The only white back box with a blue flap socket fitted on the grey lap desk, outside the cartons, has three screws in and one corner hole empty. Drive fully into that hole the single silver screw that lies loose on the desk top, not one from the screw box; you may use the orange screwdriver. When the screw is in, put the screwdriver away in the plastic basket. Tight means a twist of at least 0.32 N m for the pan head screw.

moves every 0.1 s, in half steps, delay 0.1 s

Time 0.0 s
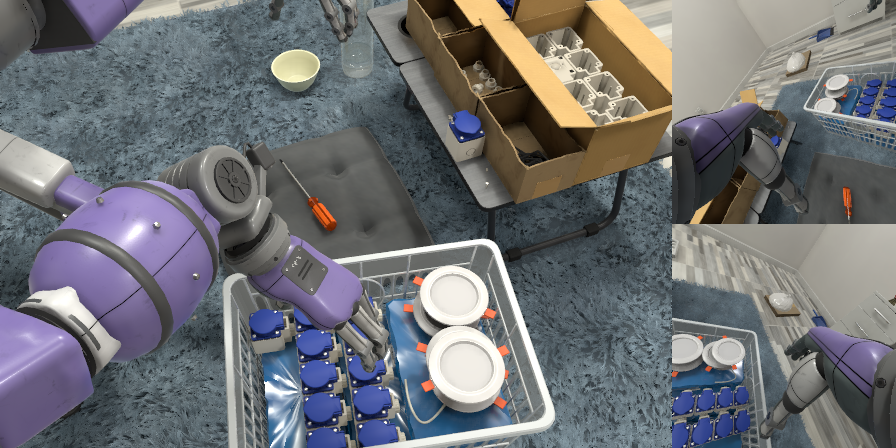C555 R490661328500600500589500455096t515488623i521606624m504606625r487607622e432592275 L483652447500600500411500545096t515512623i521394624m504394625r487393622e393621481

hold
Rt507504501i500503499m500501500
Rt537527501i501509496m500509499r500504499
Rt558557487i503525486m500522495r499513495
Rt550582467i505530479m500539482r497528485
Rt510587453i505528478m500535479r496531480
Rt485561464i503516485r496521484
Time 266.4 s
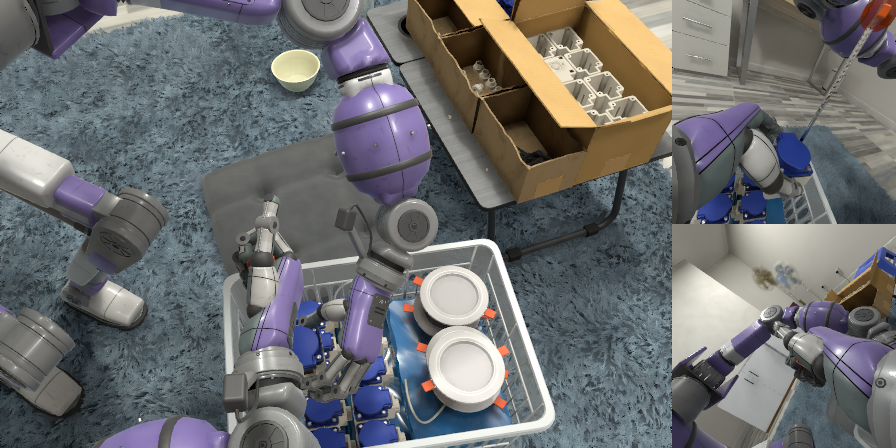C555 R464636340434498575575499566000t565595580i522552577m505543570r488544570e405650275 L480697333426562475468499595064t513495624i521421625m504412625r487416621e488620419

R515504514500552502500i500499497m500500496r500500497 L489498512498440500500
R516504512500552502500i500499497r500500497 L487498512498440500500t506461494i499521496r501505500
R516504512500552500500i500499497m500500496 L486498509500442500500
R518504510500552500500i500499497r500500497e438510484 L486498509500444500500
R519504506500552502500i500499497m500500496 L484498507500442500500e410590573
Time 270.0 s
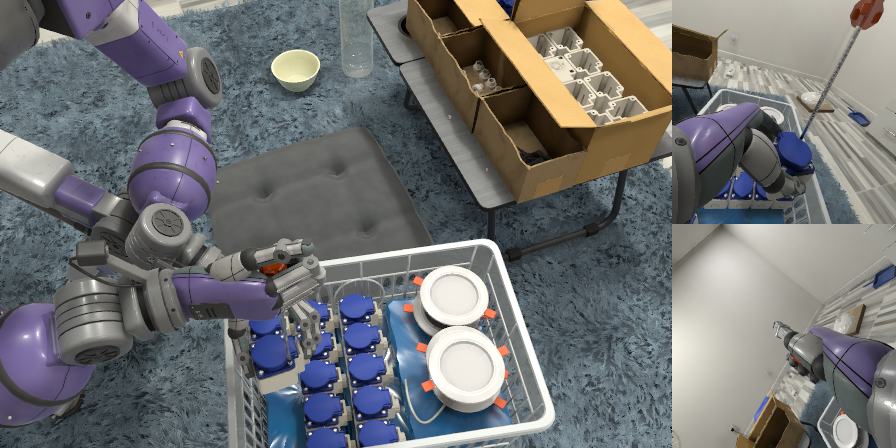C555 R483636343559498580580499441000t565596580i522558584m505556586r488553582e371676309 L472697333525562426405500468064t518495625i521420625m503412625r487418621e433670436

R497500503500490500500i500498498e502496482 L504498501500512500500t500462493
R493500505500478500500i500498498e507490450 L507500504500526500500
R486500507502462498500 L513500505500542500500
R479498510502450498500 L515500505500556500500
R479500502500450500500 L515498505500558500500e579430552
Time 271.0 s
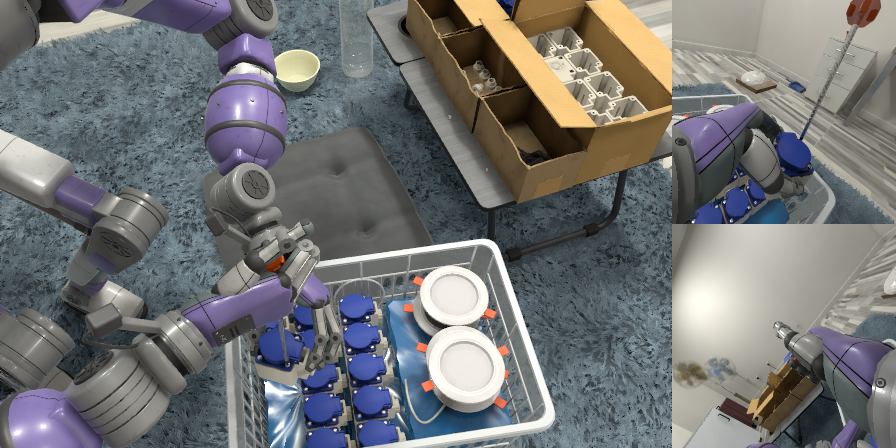C555 R474637345505499600600500495000t564596580i522555582m505556586r487551581e382657271 L475697334471563428407500537064t516495624i521420625m504412625r488417621e463644449

R479494495502450498500t500499500e544502514 L519496498500556500500e597408458
R481496494500454500500m502498499r499502501 L519496496500552502500
R483498492500452500500r498502501 L520498494500556500500
R482500490500448500500t499501500m502498498 L520500492500562500500
R482502488500444500500t499501500m503498498r498502501 L519500490502566500500
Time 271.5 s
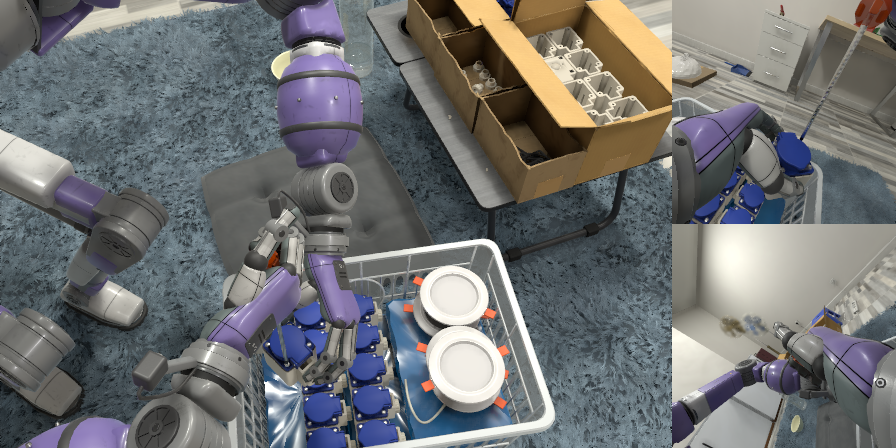C555 R467636343460498592592499540000t564595580i522555582m505556587r487547578e395655274 L478697334438562451438501579064t516495624i521420625m504412625r488417621e485622431

R483500484500444502500r497502501 L517500487502566498500
R483500482500442502500i500500501r498503502 L514498485502568498500e515496386
R486500481500442500500t500501500i500501501m503499498r497503501 L510498484502568500500t501462494i499522496e498522389
R489500483500452500500r496511506 L505500485502558500500e489532401
R493500486500464500500t500501500m503499499r497502501 L503500488502542500500
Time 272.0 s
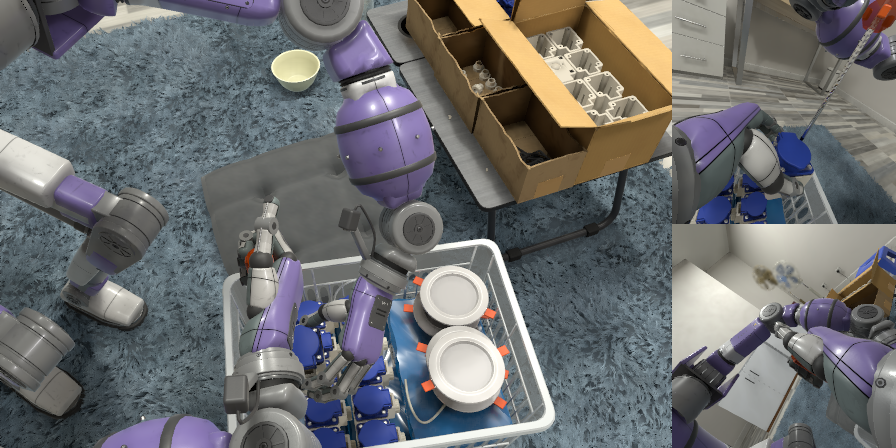C555 R462636337421498561561499579000t564596580i522556583m505554585r486546577e414647280 L481697332422562495493500600064t515495624i520420625m504412625r488417621e488622402

R495500493500480500500r497503502 L499498494500524500500
Rt501500500r497498499
Rm502502501r497500500
Rt501499500i500499499m503502501
Rt498501500m504501494r494499494
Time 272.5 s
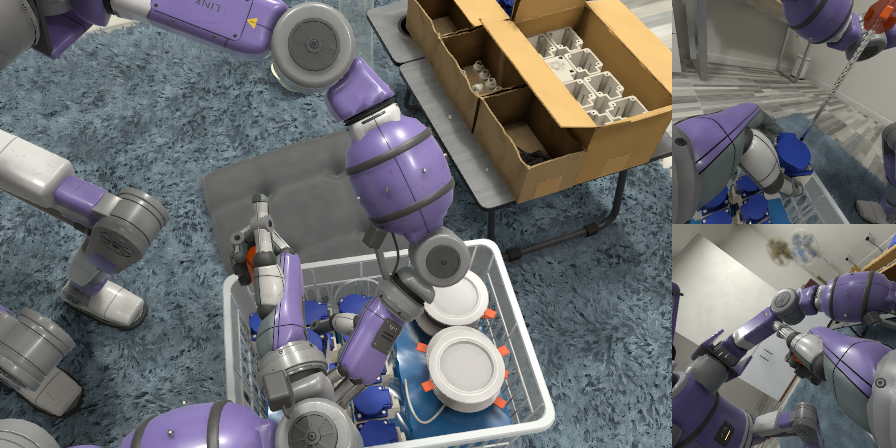C555 R461636336414498551551499586000t566595580i522556583m507550582r488549579e418646282 L481697331422562507508500600064t515495624i520420625m503412625r487417621e487624396

Ri500499500m503498487r495496487
Ri500500499m502500500r496500500
Ri500499499m500500499r498500500
Ri500499498m499500499r499500499
Ri500499497m499500498r500500498
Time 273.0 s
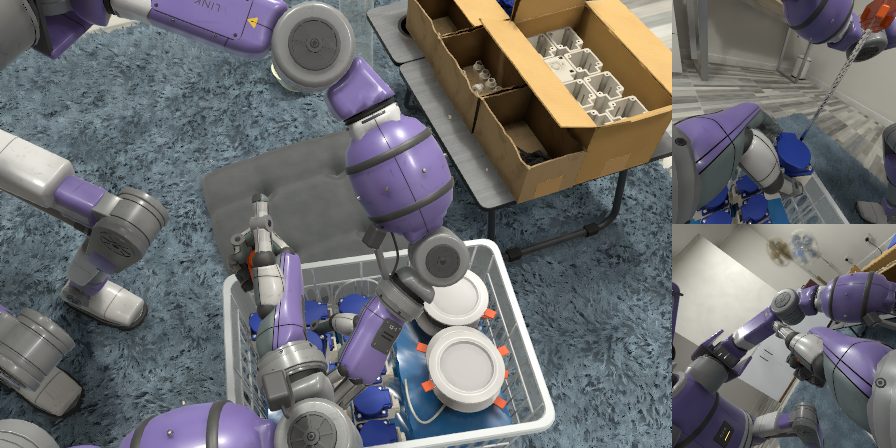C555 R461635336414498551551499586000t566595580i522555581m508545575r486546574e417646282 L481697331422562506508500600064t515495624i520420625m503412625r487417621e487624396

Ri500499497m499500497r500500498
Ri500499497r500500498
Ri500499497m499500496r500499497
Ri500499497
Ri500499497r501499497
Ri500499497m500500496
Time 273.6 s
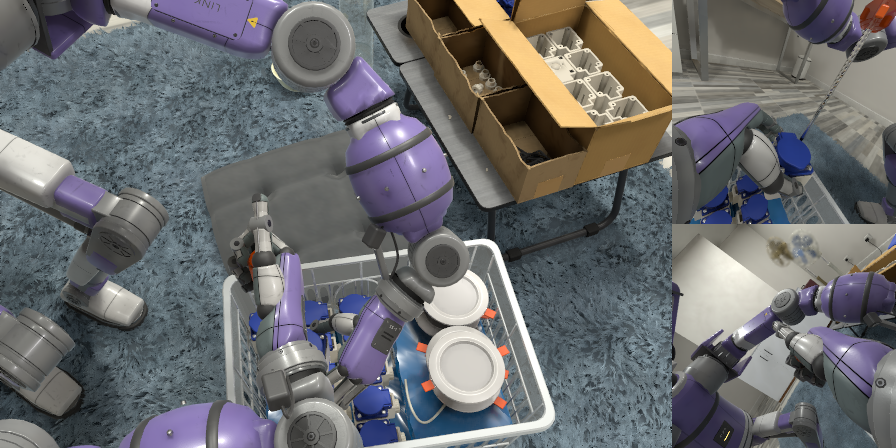C555 R461635336414498551551499586000t566595580i522552576m506544572r487545572e417646282 L481697331422562506507500600064t515495624i520420625m503412625r487417621e487624397

Ri500499497m499500496
R501502504498506502500i500499497r501500497 L500498502502490500500
R503502507498518502500i500499497m499500496 L499498506502478500500
R506502511500530502500i500499497m500500496r500500497 L497498512500466500500
R507502514500540502500i500499497m500500496 L495498513498454500500
R511504515500546500500i500499497m500500496r500500497 L495498515498446500500
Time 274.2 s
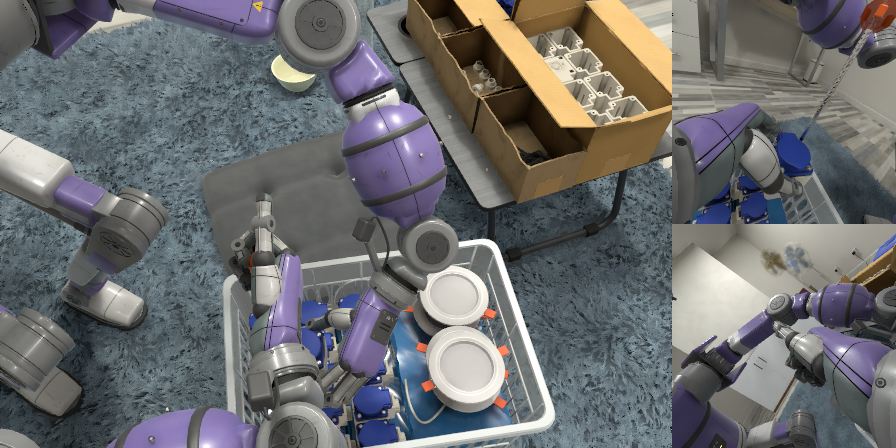C555 R462636338423498564564499577000t566595580i522551575m505543570r488544571e410650278 L480697332422562492489499599064t514495624i520420625m503412625r487417621e489621410

R512502513500548500500i500499497r500500497e436524476 L493498513500446500500
R513502513500548502500i500500496m500500496r500500497e435520478 L491498512500446502500
R514502511502548502500i500500496r500500497e434520482 L487496512500444502500
R516504512502550500500m500500496r500500497 L487498512498444500500t508462494r500505499
R516504510500550500500i500500496r500500497 L488498508498446500500
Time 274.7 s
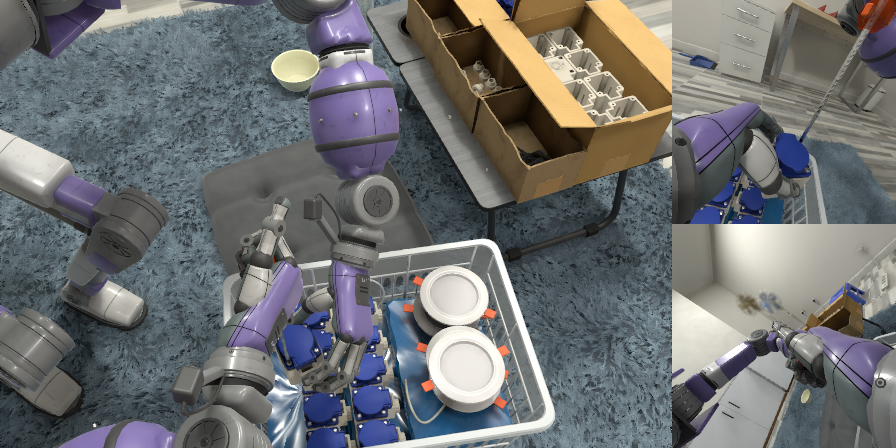C555 R466636343454498589589499546000t566595580i522548573m505540568r488543569e394655274 L478697334435562456443499582064t511495624i520420626m504411626r487416622e483624434

R519504508500550502500m500501496r500500497 L486498507500446500500
R519504506500548502500m500501496 L484496507500446500500
R520504504502550500500i501500496m500501496r500500497 L484496507500444498500e404592557
R518504502502550500500m500501496 L489496506498444498500t508462494e406584535
R516504500500542500500m500501496r500500497 L491496502498450498500e423568516
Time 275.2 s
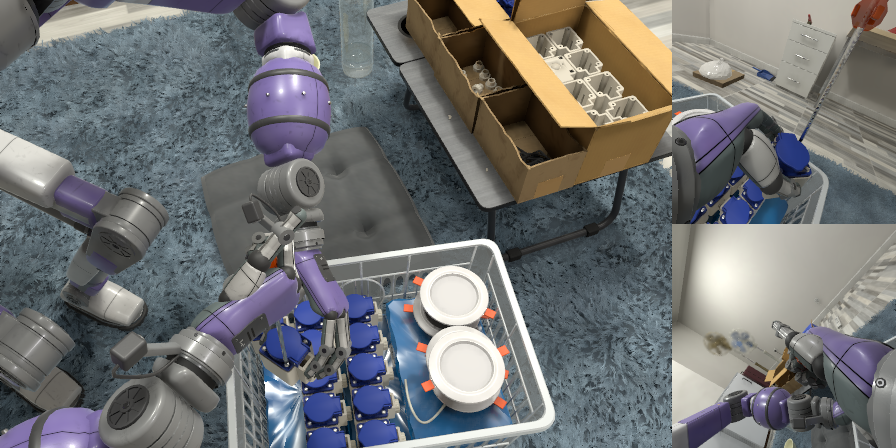C555 R473636345495498600600500505000t567595580i522546572m505539566r488541568e382657271 L476697335463563432411499547064t512495624i520420626m503411626r487416621e463644449

R515502499500536500500i500500496m500501496r500500497 L492496500498458500500e436556502
R512502501502532500500m500501495e485498495 L490496500498462500500e446550494
R510500502502534498500t497501500r500500496e472542543 L488496499498460498500e446550486
R513502499502538498500i500501495e463578594 L488496497498456498500t508462493
R516504493502542500500m500501495 L488498497498452500500
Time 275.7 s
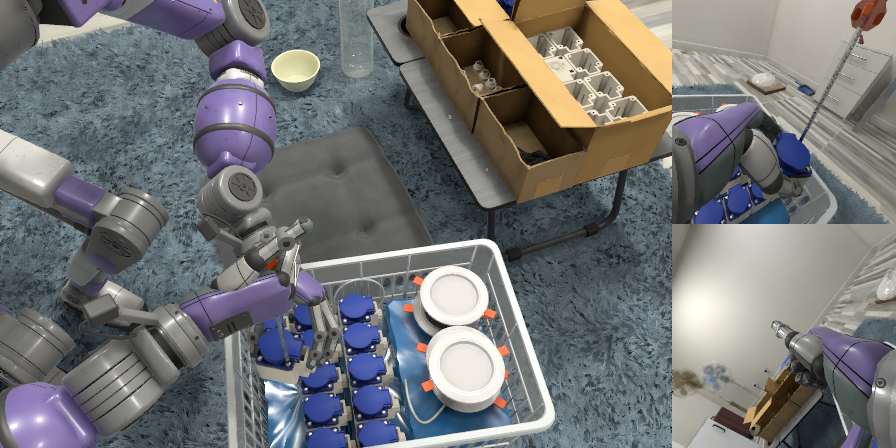C555 R477636346525498597597498475000t566595580i522544571m505538565r488540566e377662277 L474697334492563423401500511064t513495624i520420626m503411626r487416621e448657448

R518504492502546502500i500501495r500501497 L487498495500448500500
R518504492502546502500r500501497 L487498495500450500500
R514504491502538502500m500502495 L489498495500460498500e448542450
R510506494502528502500i501501495r500501497 L493498496500472498500
L497496497500486500500t508462494r500504500
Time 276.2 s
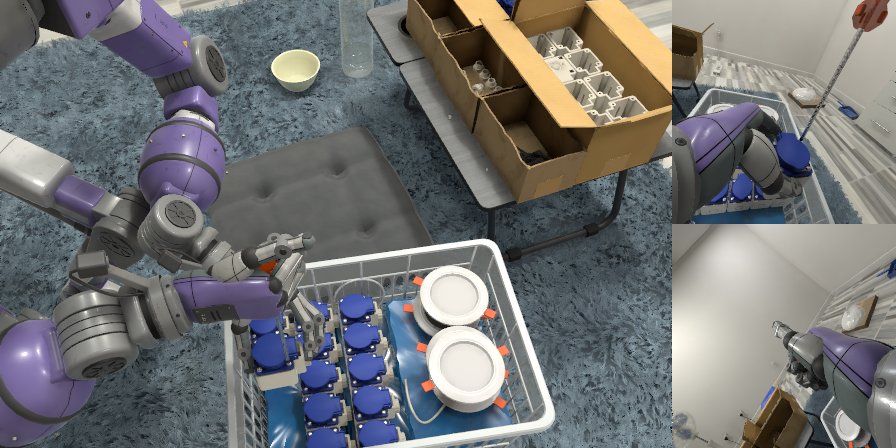C555 R483636343556498583583499444000t566595579i522543570m505537563r488539565e371676307 L472697334522562425404501472064t514495624i520420626m503411626r487416621e433669437

Rm500502495r500501497
R500504498i500501495r500501497
hold
Ri500502497m500503498r500501498
Ri500503502m500505506r500504504
Ri500510510m500514519r500510513
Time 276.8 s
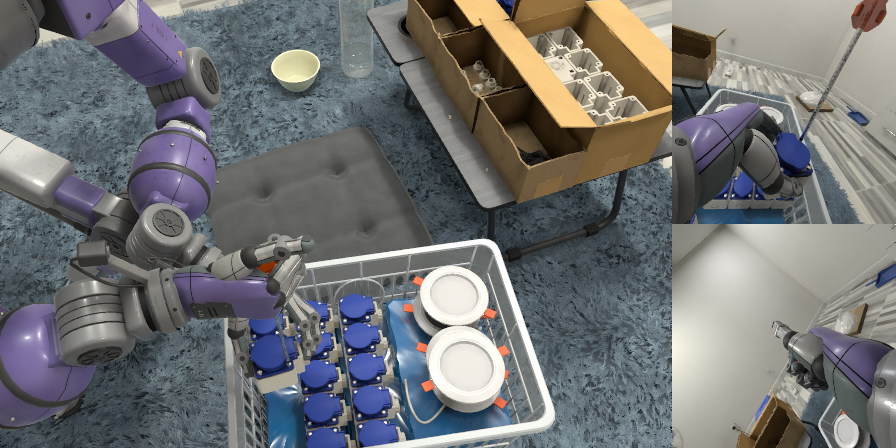C555 R483636343558498581581499442000t566595579i522542569m505536563r488539565e371676309 L472697333525563426405501469064t515495624i520420626m503412626r487417621e433670436

Ri500512512m500517520r499513515
Ri500512510m499515516r499511512
Rm499507507r500507506
Rt498501500i501505502m500504503r500504503
Rr500501500 Lt501462493r501503500
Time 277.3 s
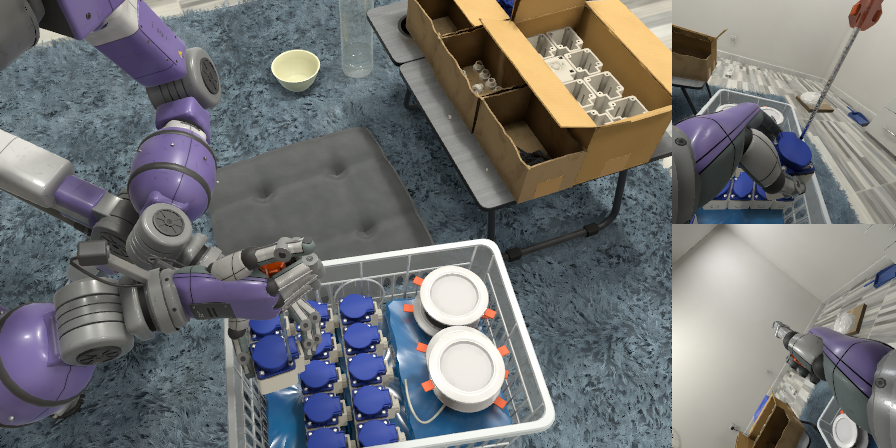C555 R483636343559499581581499441000t565595580i522556583m505554585r488553582e371676310 L472697333525562426405501468064t519495625i520420626m503412625r487418621e433670436

Ri501502500m500501500r500499499
hold
Ri500499499r500498499 Lt500462494i501523495
Rr500499499
R498500500500496500500i499498499r500499499 L502500500500506500500
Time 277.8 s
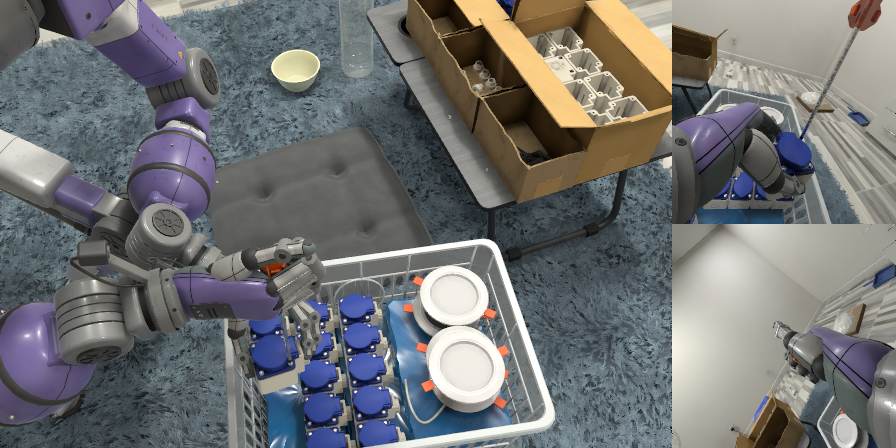C555 R483636343559498581581499441000t565596580i523558583m505556586r488552582e371676310 L472697333525563426405500468064t517495625i521420626m503412625r487418621e432670436

R493500503500486500500i499498499e504494464 L503500503500518500500
R489500506500472498500e508482424 L509498506500532500500
R484500507500458498500i501498498e520456371 L513500507500548500500
R481498504500452500500t498501501i501497498e529430340 L517500506500556500500
R481500502502454500500i502497498m499501501e533414350 L515498505500554500500
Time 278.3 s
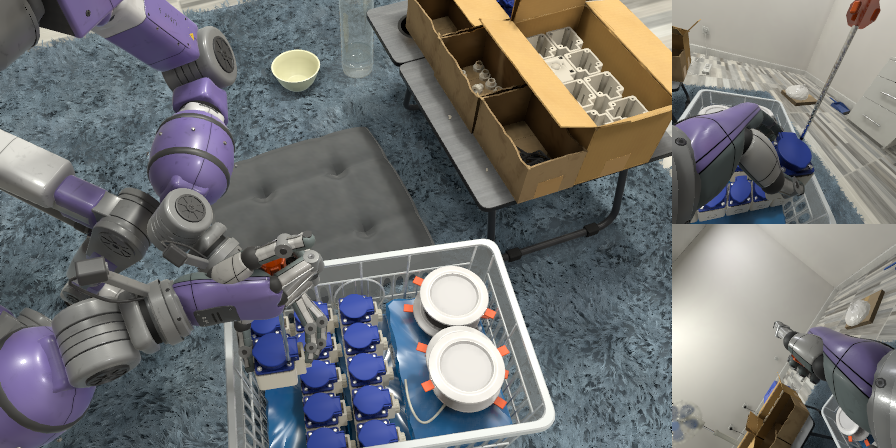C555 R480636345539498592592499461000t564596580i522556583m505554585r488552581e374668286 L473697334504563422400501495064t516495625i521420625m504412625r487418621e445660446

R484500499502462500500e531420388 L511498505500546502500
R487502493500462502500t499500500m499502501e528448437 L514498503500550502500t500461493i499522495
R483502494500454502500m498502501e528484486 L516500500500556500500
R478498497502450500500t500500499i503502501 L519498498500558500500
R478496497502452498500i504503501 L517496498500554502500
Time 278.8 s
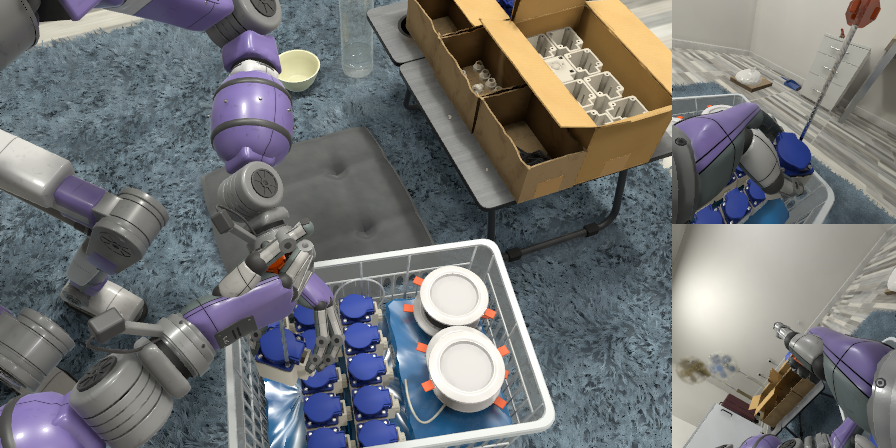C555 R474637345501499600600500499000t564595580i522555582m504552584r488552581e382657272 L475697334468563429409500541064t515495624i521420625m503412625r487417621e464643449

R482496496502456498500m498501501r500501500 L517496498500552502500
R485498495502456500500i502500500m499501500 L517498496500552500500
R483500492500456500500i500495497m499501501 L517500496500550500500
R484500490500454500500t501500500i500498499m499502501 L518500494500554498500
R484500488500450500500i500496498 L516500491502560498500
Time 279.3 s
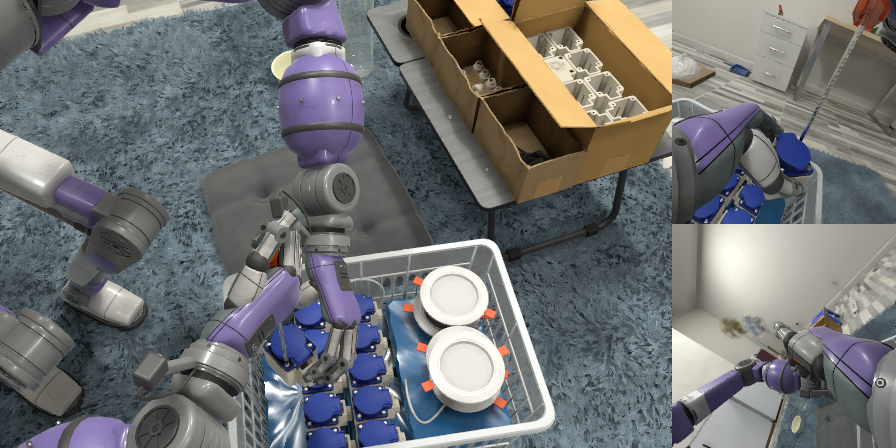C555 R468636343462498592592499538000t564596580i523556582m504553585r488553581e394656275 L478697334439561450437500578064t515495624i521420625m504412625r487417621e485622432

R485500486500446500500r500499500 L515500489502564500500e535468389
R485500484500446500500m500501501 L513498487502566500500e518492389
R485500482500446500500m500502501 L508500483502564500500e503518394
R488500481498448500500t499500500i503502501m499502501 L506500481502562500500e491534390
R489500483498452500500i503503501 L503502484502558500500
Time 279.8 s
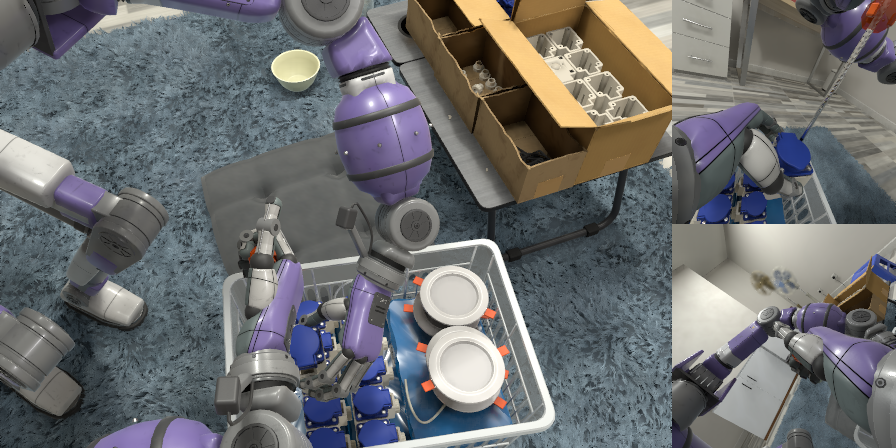C555 R462636338423497564564499577000t565595580i522554582m504552584r488552581e413648280 L481697332422562492490500599064t515495624i521420625m504412625r487417621e488622403

R493500486500462500500 L501500488500544500500
R496498491500476500500i502500500 L500498492500528500500
R498500498500490500500i500496498m499501501
Ri500498499m500502501 L500498498500504500500
Lt503461494
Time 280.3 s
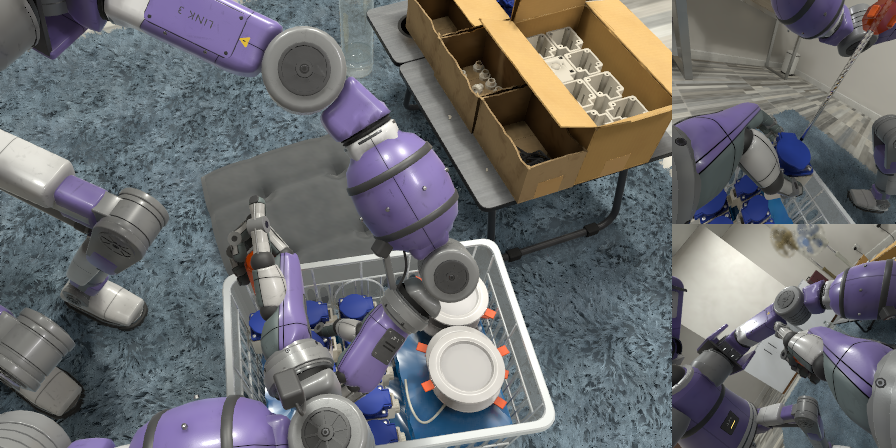C555 R460636334411498545545499589000t564596580i523556582m504553585r488552581e420645284 L481697330423562514518499598064t515495624i521420625m504412625r487417621e484626389

hold
R500500500
Ri501493489m499494488r500495488
Ri500493489
Ri501498498m500495487r500495488
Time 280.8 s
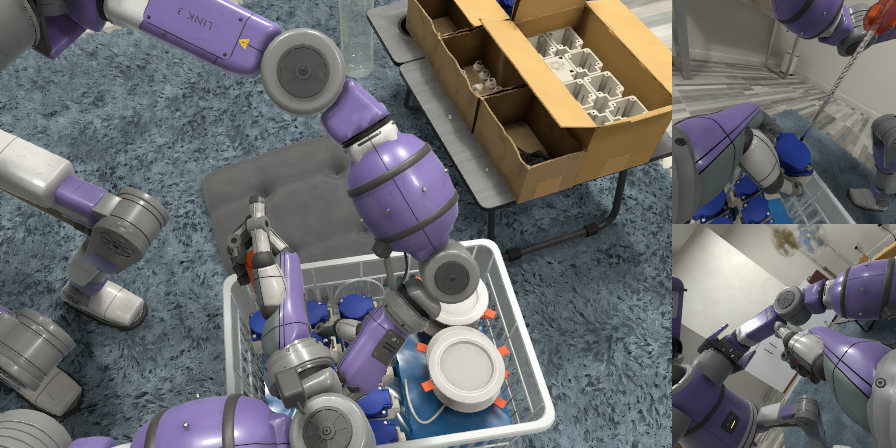C555 R460636335411498545545499589000t564596580i521553577m503552579r488549575e420645283 L481697330423562515518499598064t515495624i521421625m504412625r487417621e484626389

Ri501500500m501500500r500500501
Ri500500499m501500500r500500499
Ri499500499m501500499r500500499
Ri499500498r500500498
Ri500499497m500500497r500500498
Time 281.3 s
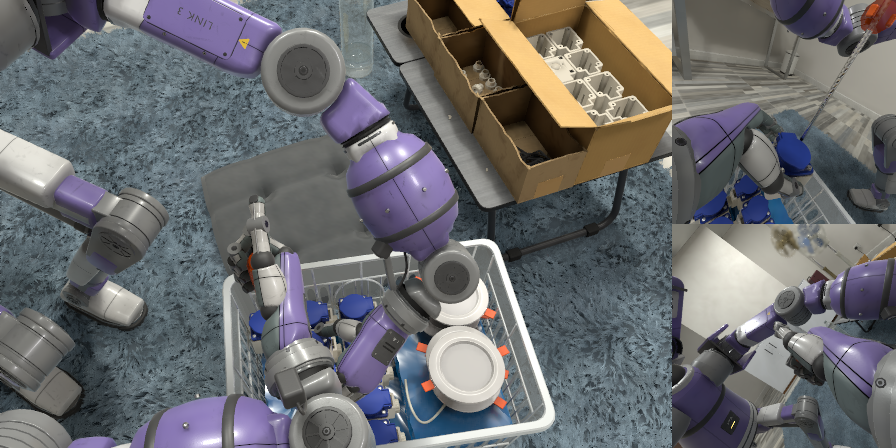C555 R460636335411498545545499589000t565595580i522551576m505549574r488546572e420645283 L481697330423562515518499598064t515495624i521421625m504412625r487417621e484626389

hold
Ri500499497m500500496r500499497
Ri500499497
Ri500499497m500500496
Ri500499497m500500496r500500497
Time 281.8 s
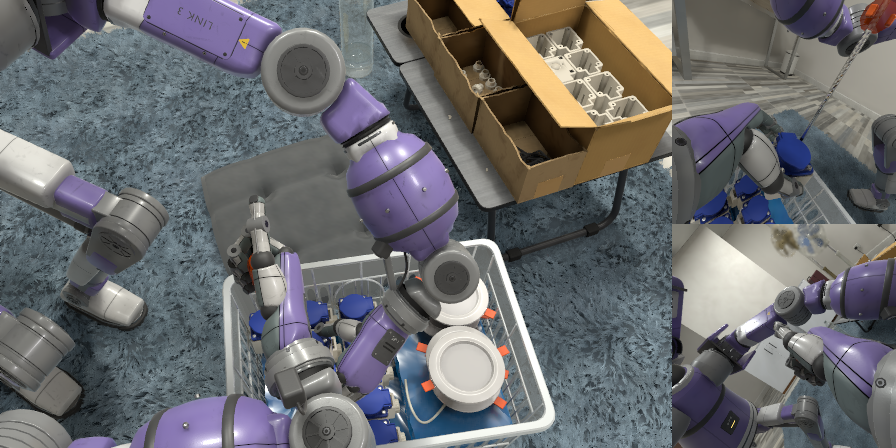C555 R460636335411498545545499589000t565595580i522550574m505548573r488546571e420645283 L481697330423562515518499598064t515495624i521420625m504412625r487417621e484626389

Ri500499497
R500500502498504502500i500499497m500500496r500500497 L500500502500494500500
R501502504498514500500i500499497 L499500506500484500500
R504502509500526500500i500499497m500500496 L500498510500472500500
R507500514500538500500i500499497m500500496r500500497 L497498512500460500500
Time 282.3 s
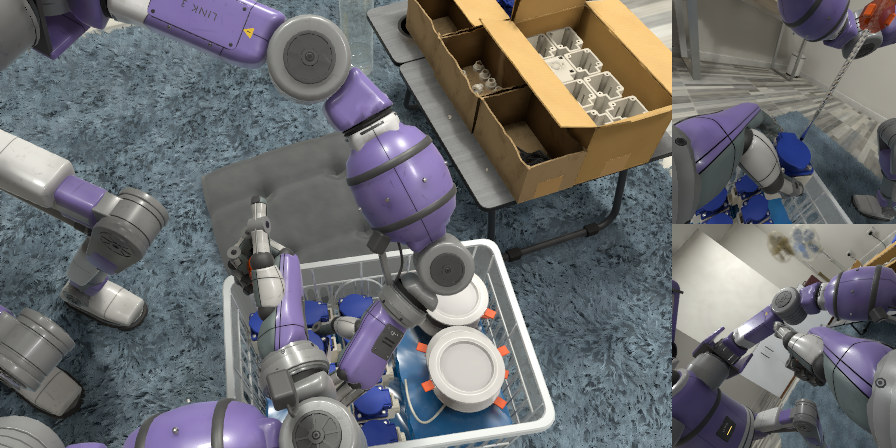C555 R461636336415498553553499585000t565595580i522548573m505547572r488545570e416647281 L481697331422562506507499600064t515495625i521420625m504412625r487417621e487624396

R509500516500546500500i500499496e437526468 L495498513500450500500
R511502517500548500500m500500496r500500497 L495496515500446500500
R513502515500548500500m500500496r500500497 L493498515500446500500
R513502513500550500500i500500496 L491500512500446500500
R514502511500550500500m500501496r500500497 L490498510498446500500t507461494
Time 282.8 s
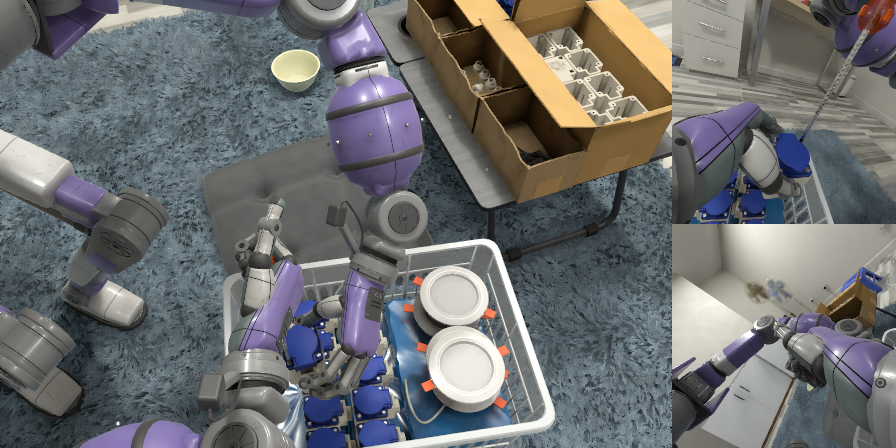C555 R465636341444498583583499556000t566595580i522546572m505544570r488543569e400654275 L479697333428562471462499592064t512495624i521421625m504412625r487416622e488620422

R516504512500550502500m500501495r500500497 L490498510498446500500
R518504510500552502500i500500496r500500497 L487498512500446502500
R519504508500550500500r500500496 L488498510500448502500
R519504506500550500500m500501495 L486498507500446500500
R518504504498548502500i500500496e455496482 L487496505498448498500
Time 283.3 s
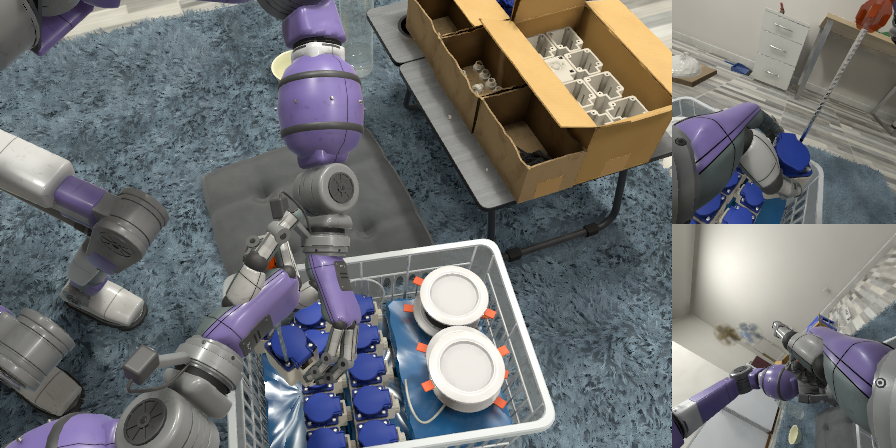C555 R471636345484498599599499516000t566595579i522544571m505543569r488542568e385658274 L477697334449562441424499565064t513495624i521421625m504412625r487416622e476631442

R518504502498546502500r500501496e462488477 L488498508498450498500t508461494
R516504501500542500500e475484476 L490498506498456500500
R514504501500536500500i501501496m500501495e481490484 L491498502500460500500
R512502501500532500500r500501496e482510508 L492496500500462500500
R510502500500528500500e477536540 L494496501498466500500
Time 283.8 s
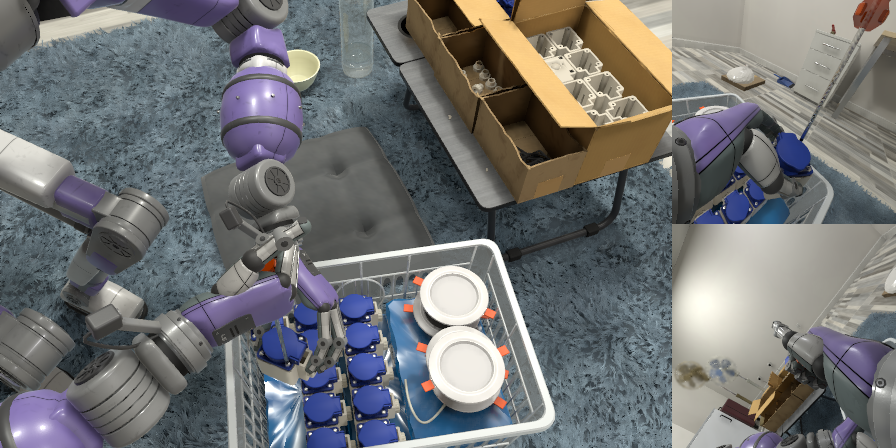C555 R476636345519497598598499481000t567594579i522543570m505542569r488541567e379657270 L475697335475563426405499532064t514495624i521421625m504412625r487417622e457649450

R509504498500522500500i500501495r500501496e480540547 L496498501498476500500
hold
R503506497m500502495r500501496
Ri500501495
hold
R504506501497508503500r500501496 L498498500500490500500
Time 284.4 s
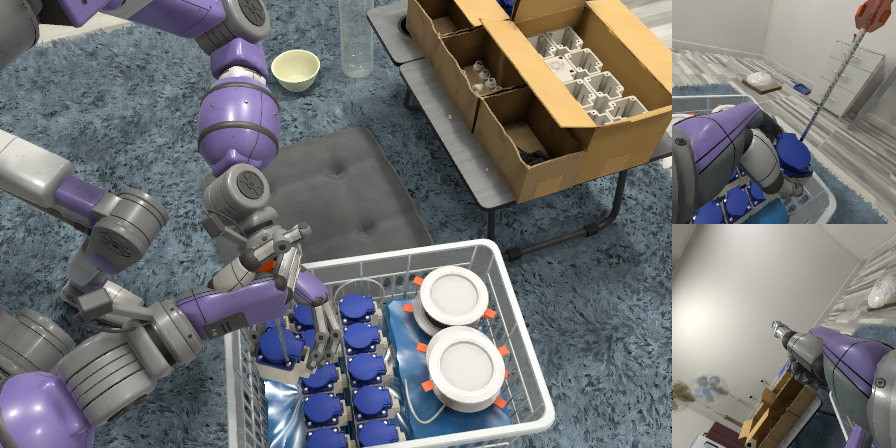C555 R478636345527497596596498473000t567594579i522543569m505542568r488540566e376661275 L475697334483562424403500522064t514495624i521421625m504412625r487417621e453653450

R508506500497518503500 L492498498500476500500
R511504498500524502500 L490498500500464500500
R511504496500526502500m501502495 L490498500500460500500t508461494e446546474
R511504496500528502500 L490498498500460500500e446546466
R511506496500530502500i500501495 L491498496500460498500e443546459
